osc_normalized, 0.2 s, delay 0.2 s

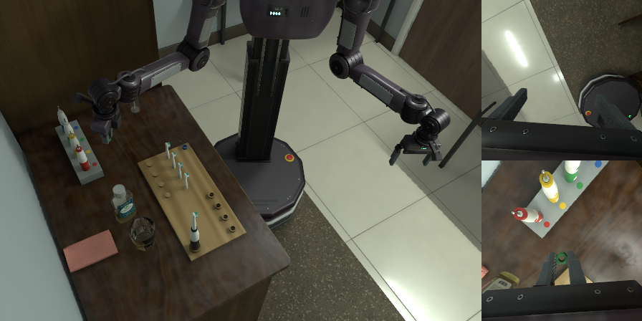R 322 -560 155, -3 -13 -99, -97 24 0, 18. L 375 457 106, 0 0 -100, 0 -100 0, 110. Base. Camera 1217 -239 1256, -59 8 -80, 4 100 7

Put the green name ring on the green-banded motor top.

[-0.132, -0.270, 0.075, 0.011, -0.001, -0.133, 0.86, 0.000, -0.002, 0.001, 0.000, 0.000, 0.000, -1.00, 0.000, 0.000, 0.000]
